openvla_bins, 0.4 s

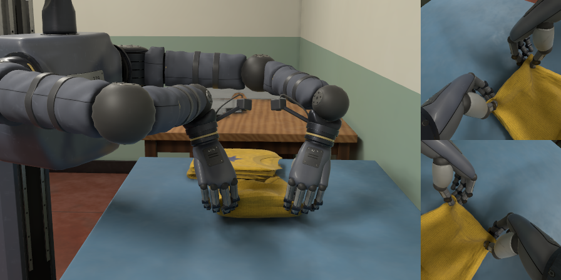R 35 130 1167, 10 79 60, 32 55 -77, 4, tips 18 40 123, 22 59 126, 5 58 125, -13 53 122, -27 55 109. L 170 131 1165, -13 79 61, 32 -55 78, 3, tips 16 -40 123, 21 -58 125, 4 -58 125, -13 -54 122, -28 -55 109. Base. Camera 438, 0 -97 -23

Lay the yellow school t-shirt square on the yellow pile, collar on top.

129 103 128 120 128 128 0 128 128 128 128 128 128 128 128 128 128 128 128 128 128 128 129 103 128 120 128 128 2 128 128 128 128 128 128 128 128 128 128 128 128 128 128 128 128 128 128
